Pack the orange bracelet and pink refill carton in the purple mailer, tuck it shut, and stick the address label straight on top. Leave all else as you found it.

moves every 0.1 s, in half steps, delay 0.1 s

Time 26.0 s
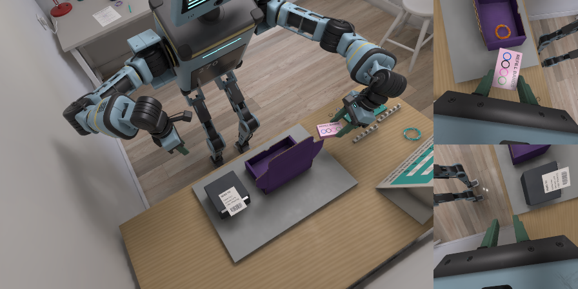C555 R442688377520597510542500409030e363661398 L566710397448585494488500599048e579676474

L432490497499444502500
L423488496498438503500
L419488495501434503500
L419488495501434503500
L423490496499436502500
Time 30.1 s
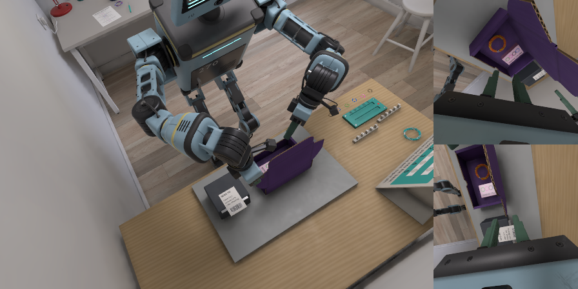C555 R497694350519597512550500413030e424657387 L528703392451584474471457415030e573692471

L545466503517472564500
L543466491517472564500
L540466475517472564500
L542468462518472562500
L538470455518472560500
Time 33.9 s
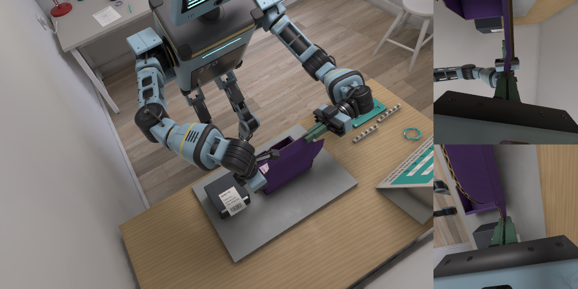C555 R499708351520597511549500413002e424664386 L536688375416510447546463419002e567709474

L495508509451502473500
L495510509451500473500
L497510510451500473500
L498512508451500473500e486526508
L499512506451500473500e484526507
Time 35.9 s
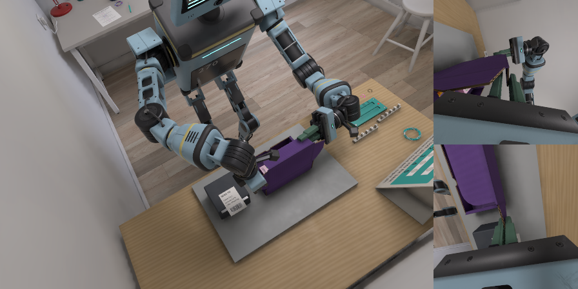C555 R499708350520597511549500413002e424664386 L534697378418497443482407531022e559723480

L501486503548500529500e512492503
L521488515540500522500e522492511
L541492529528502515500
L546492532509512493500
L539490524490524470500
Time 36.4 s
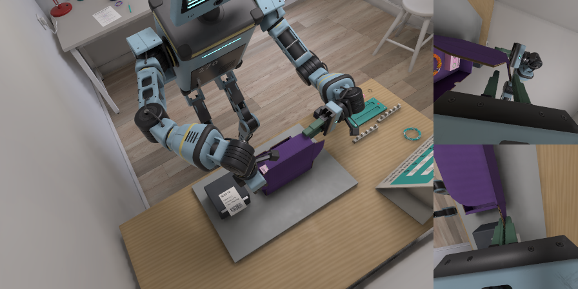C555 R499708350520597511549500413002e424664386 L539694382418501442504400492028e564721482

L527486514483530459500
R500500500 L517488506482532456500
L512488503480532455500
L513488501483534455500
L513488501483534455500
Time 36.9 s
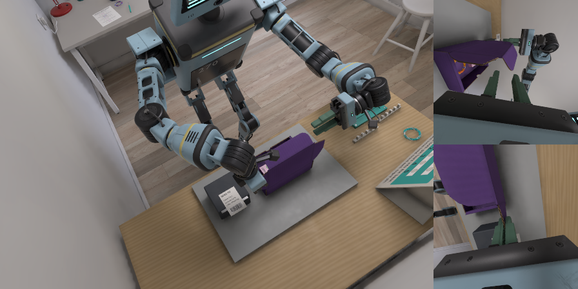C555 R499708350520597511549500413002e424664386 L546691386410525463470405509028e570703474

L515488502481532454500
L516494500481532454500
L514496499483532455500
L511502497483532455500
L509506496483532455500
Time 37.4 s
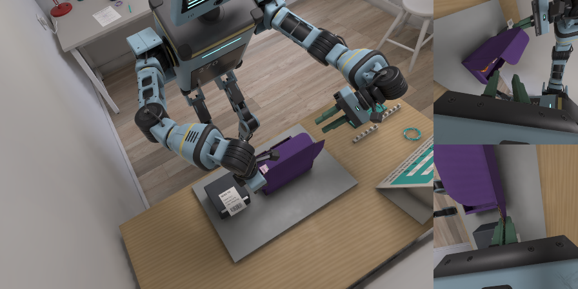C555 R499708350520597511549500413002e424664386 L550688386420557484441429538028e567678463

L508508495481534454500
L508510495481534454500
L507512492482532456500
L508512491482532456500
L508510491482532456500
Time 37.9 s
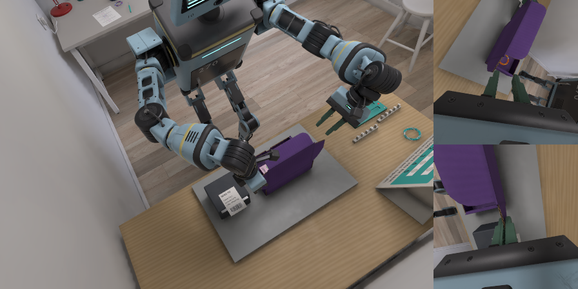C555 R499708350520597511549500413002e424664386 L553691384447584493435465567028e561666459

L507508492482532456500
L507506492486526466500
L506506494489518475500
L504502498493512484500
L501502498498506492500
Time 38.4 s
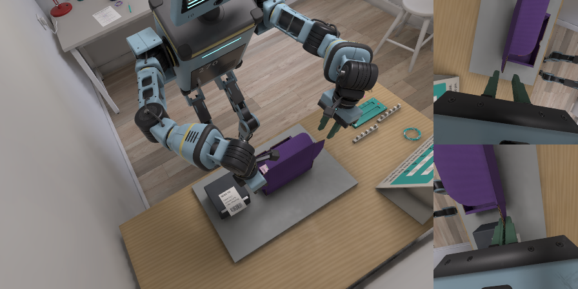C555 R499708350520597511549500413002e424664386 L554693382477597490449497586028e562667459

L501500498499502497500
hold
hold
hold
L499518495
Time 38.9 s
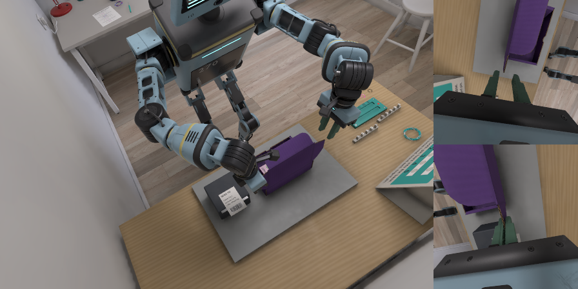C555 R499708350520597511549500413002e424664386 L555693382480597489451500587028e562667459

L496536491500498500500
L493546491
L492544493
L493542496
L492540498500500500472
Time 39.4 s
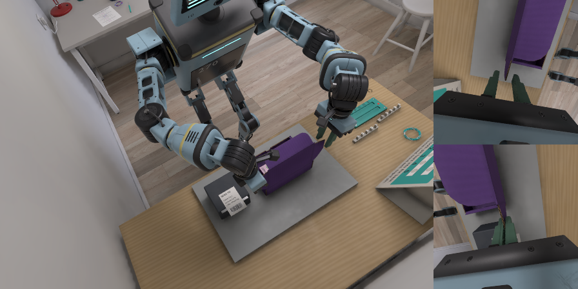C555 R499708350520597511549500413002e424664386 L553703380480597489450500587028e562671459

L497524498
L498508499
hold
R500500500500502500500 L500500500500498500500
R500500504500514500500 L496500502500486500500
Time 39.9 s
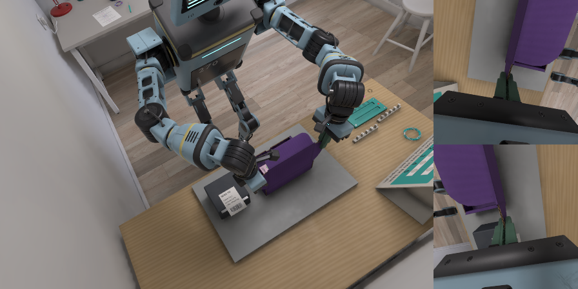C555 R499708350520597511549500413002e424664386 L552707380481597489450500587002e562675459

R498500508500528500500 L494498506500472500500e511522509
R497500512500538500500 L490498508500462500500e514524511
R496500514500544500500 L488500512499456502500
R498500515500548500500 L487500511499452502500
R500500516500548500500 L486500508501452503500
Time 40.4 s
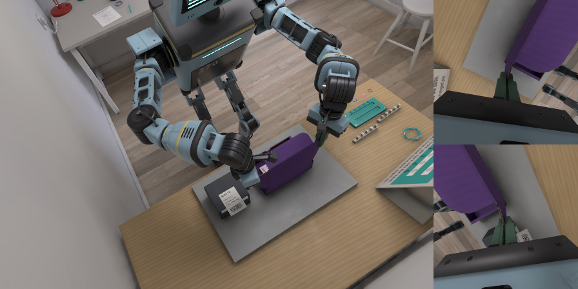C555 R498708353522597504519500402002e418664385 L551707382485597483426501567002e566679462

R501500514500548500500 L484500507501452503500
R502502515500548500500 L484500507502452501500
R504502516500548500500 L483500506502452501500
R505500515500548500500 L484500504500452500500
R506500513499548502500 L483500501500452500500
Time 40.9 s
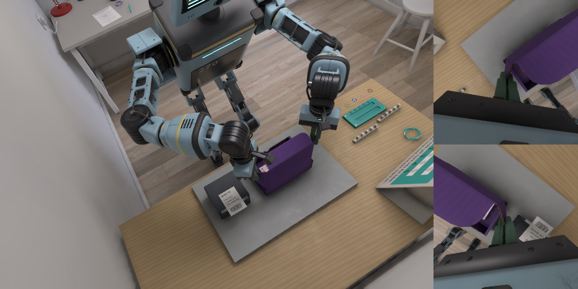C555 R498708357522597494474500404002e413662385 L547707384494597478404500527002e568683464

R508500514499548502500e508484502 L483500501501452503500
R508500514500546500500 L481500500501454503500e491496492
R509500512498546499500 L481500500500454500500e492492493
R510502515493546496500 L480502502494454499500
R508506519486544492500 L479506504486456496500
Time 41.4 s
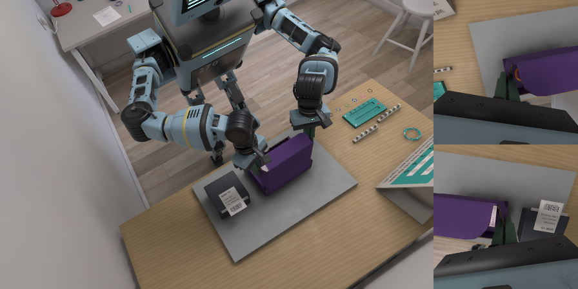C555 R500708361518597485434500425002e414660385 L543707384505597477402501482002e566683463

R505508522482542487500 L477508507481458493500
R503510523480538483500 L477510507476460493500e508514510
R501514522476532481500 L478512510472466492500e515508514
R499518521473528479500 L479516511468472490500e516516516
R499520518470520480500 L483518513467480489500e517514518
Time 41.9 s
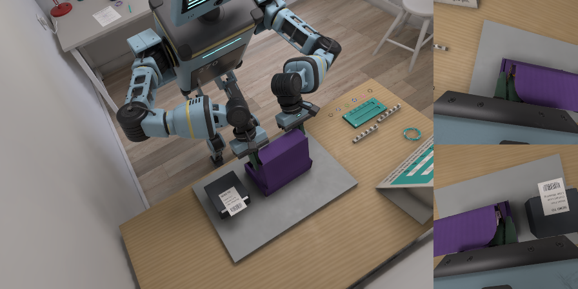C555 R500710366523589460411502454002e411659385 L538710387524589461415499447002e568686465

R497520517471512482500 L486520512468488488500e521506520
R495522516472506485500 L487520513469496486500e522498518
R495524513469502486500 L490522513470500484500e520494517
R493526512469498486500 L490524513471502482500e516490512
R494526510471498487500 L491526511473502484500e511492509
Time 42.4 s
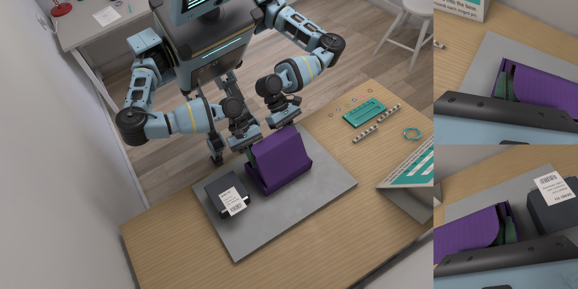C555 R499715371534568435408508460002e407664385 L535715390539569438419493442002e573688470

R495526509469498489500 L494526510472504481500e509492505
R496524507469494493500 L497526510475506480500e506486501
R497520505475492499500 L499520509485508482500e504484500
R500514504483490506500e518472501 L500514507495510485500e504470498
R498508499486490508520e535422504 L501510505501510487500e501458494
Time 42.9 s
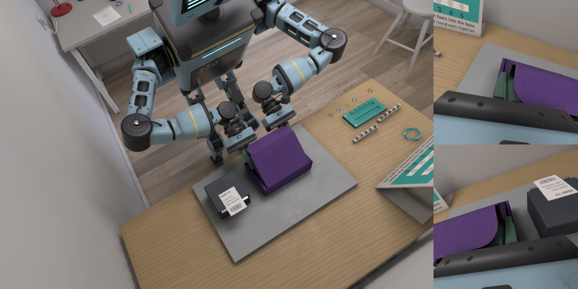C555 R497721373543546422411506455002e407672384 L534720392545546423415496447002e575685471

R499502497490494508500e530434504 L501508503502506492500e499472495
R499500495 Le499488497
R498502496501500503500
hold
hold
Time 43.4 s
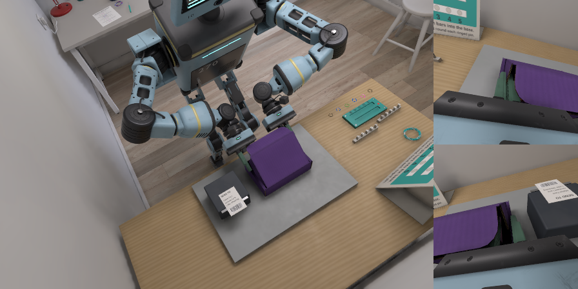C555 R497722373544544422413500451022e411661385 L535721393545543422413500450002e575679470

hold
R493492515
R484484530e499486502
R477478538
R477478538
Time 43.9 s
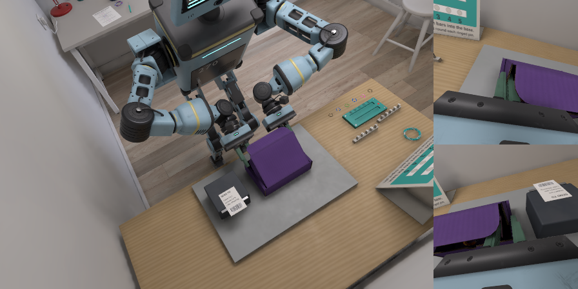C555 R494719377544544422413500451022e411660385 L535721393545543422413500450002e575678470

R477484526
R474492508
R458496484e450490502
R450490467503500502500e443454513
R469460458517502510500e437430520
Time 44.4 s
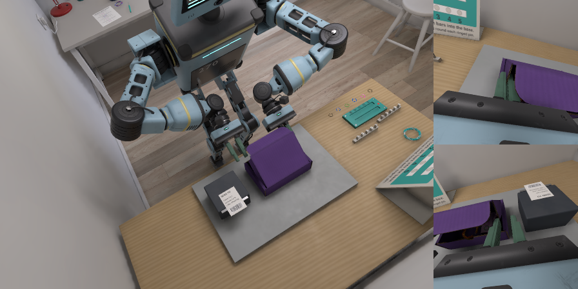C555 R485716379544544422413500451022e404657386 L535721393545543422413500450002e575679470

R503430453532502517500e443448522
R540428449539500521500e480480509
R568444450540500522500e533486499
R590488451535500516500e579492494
R601528453525500513540e603508492
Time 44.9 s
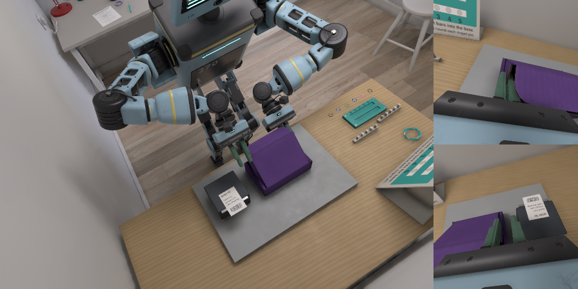C555 R494701365534571439413500451022e398646389 L534721393545543422413500450002e575679470

R602552451519500511540e615526495
R601558453517500510540e614540501
R593562458515500509540e611546509
R582562468512500507533e601550514
R554564495507500504500e569540513
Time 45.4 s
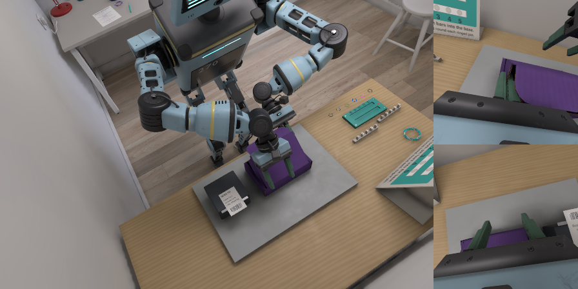C555 R521715353526585453413500451072e428653389 L534721393545543422413500450002e575678470

R524566519
R501552529500500500500
R493534526 L502504501502500501520
R493518515
hold
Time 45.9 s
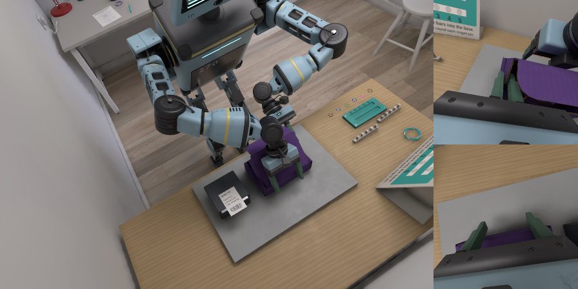C555 R525728358525586456413500451083e437661390 L534721393545543422413500450018e575679470

L500500500
hold
hold
L492492514e499484497
L482484529e497464493
L479478539e492454490
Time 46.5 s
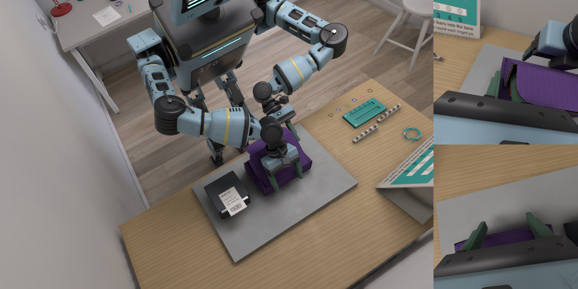C555 R525728358525586456413500451083e436661390 L534721394545544422413500450022e575677470

L481478540e492452490
L488484532e496462495
L498488527502502501500e506468506
L503488530505510508500e522466525
L503486537506520517478e545468553
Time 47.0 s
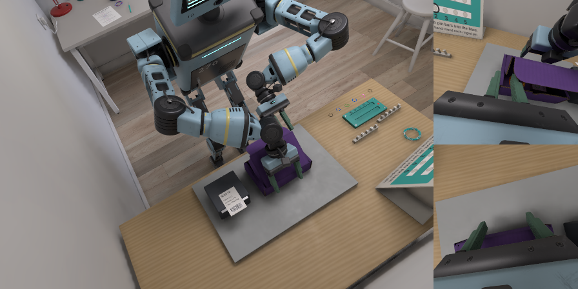C555 R525728358525586456413500451083e437661390 L530715403544544422413500451022e575666469

R500500500 L502476543510530527500
L496468542513538533500
L482458517513542536500
L469450486512542535500
L453466462511538532500e510478527
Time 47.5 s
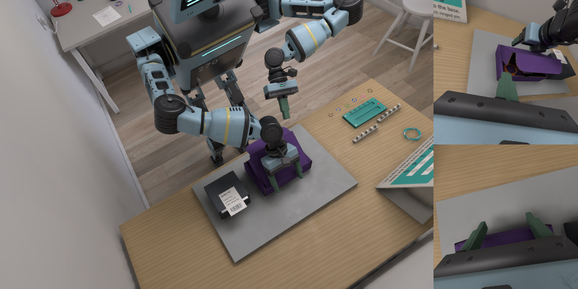C555 R525728358525586456413500451083e437660390 L529708413507558419405480477000e591658491

L443488447509534531500e491490488
L444502445506528525500e484500469
L453506453504520516500
L470512473504510509500
L486504485500506504500
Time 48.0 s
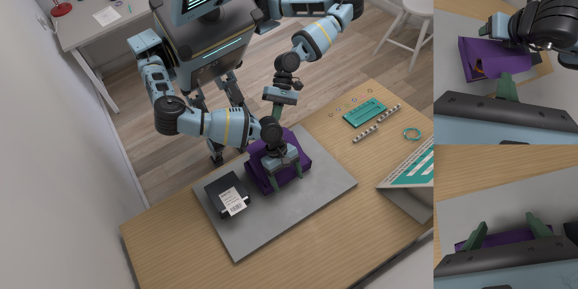C555 R525728358525586456413500451083e436661390 L515705401470562427409458501000e589656489

hold
hold
hold
R493504500502500501500 L498522492
R487504502505500503500 L497540486
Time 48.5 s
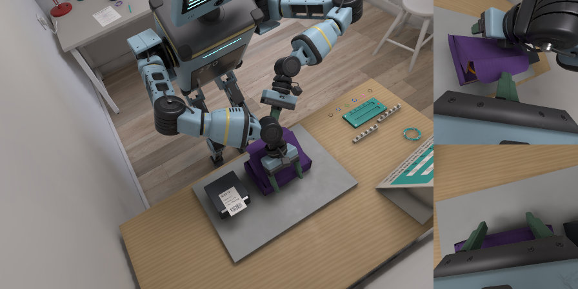C555 R525728358525586456413500451083e436661390 L513706399467561428410456503000e588657487

R490504501 L498536487e493524484
L502522489e497510493
L503516490e495508492
L507514488
R498508499 L506520490
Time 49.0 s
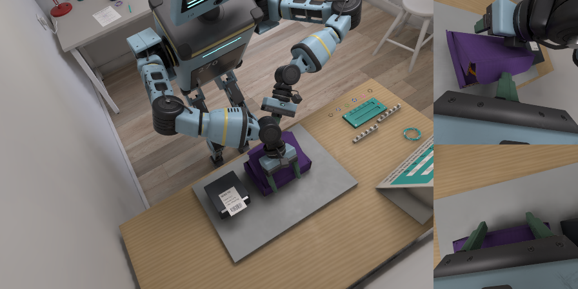C555 R523728359524587458413500451083e435661390 L513712396467560427410456504000e587661485

R500498496497500498500 L508510486
R502502497493500496500 L507516488
R502504497491498495500 L508520491
R504508493487498495500 L506524494
R505510491484500492500 L504526498
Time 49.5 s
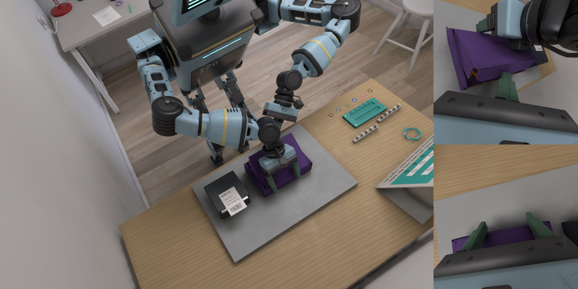C555 R523729358526585455413501451083e434661389 L515717394467561428410456504000e587664484

R505512491482500491500 L502526501
R505512491482500491500 L500522500
R504514489484500492500 L500514500e500506500
R504514489485500493500
R503516488484500495500 L499494509
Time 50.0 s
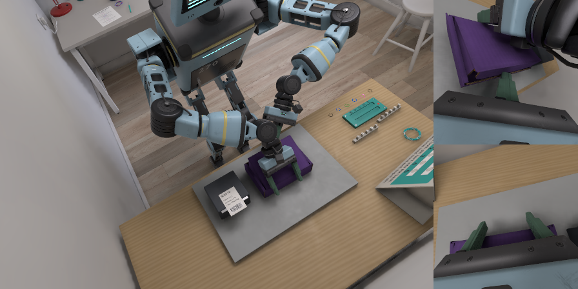C555 R525729356533575443413501451083e433662389 L514723395467561428410456504000e587669483

R503516490483498494500 L494486525
R502514492483498494500 L495476539
R501512494483500494500 L498472543e515480525
R501510494483500494500 L504474533
R501508494484500495500e506506501 L506482517
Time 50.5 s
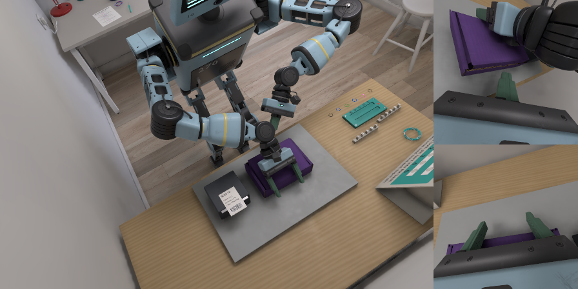C555 R526729354538565434413501451083e433665388 L514718402468561427410456503000e590667488

R501510494489500498500 L504490505502500501500
R500510496493500500500 L503496499
R500510496495500501500
hold
hold
